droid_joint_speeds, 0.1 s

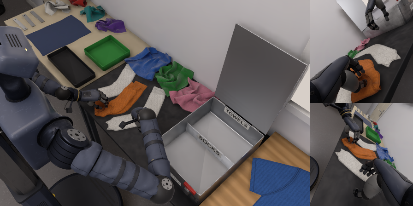R joints 43 52 -66 117 66 -53 -11, 423 -112 904, 0 0 -100, 36 93 0, 53, tips 15 13 124, 21 81 125, 4 81 125, -12 81 122, -27 82 109. L joints 9 59 -63 121 -34 -28 79, 392 144 831, 36 -23 -91, -76 49 -42, 17, tips 15 -30 124, 21 -63 125, 4 -62 125, -12 -57 122, -27 -59 109. Torso joints 763. Base. Camera -26 -738 2062, 41 46 -79, 73 -68 -1

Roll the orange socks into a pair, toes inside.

[0.00, 0.00, 0.00, 0.00, 0.00, 0.00, 0.00, 0.45, 0.000, 0.000, 0.000, 0.000, 0.000, 0.000, 0.000, 0.000, 0.000, 0.000, 0.000, 0.000, 0.000, 0.000, 0.000, 0.11, 0.10, -0.09, 0.10, 0.23, -0.05, -0.09, 0.81, 0.000, 0.029, 0.000, 0.000, -0.020, 0.000, 0.000, -0.018, 0.000, 0.000, -0.021, 0.000, -0.013, -0.021, 0.010, 0.000, 0.000, 0.000, 0.00]
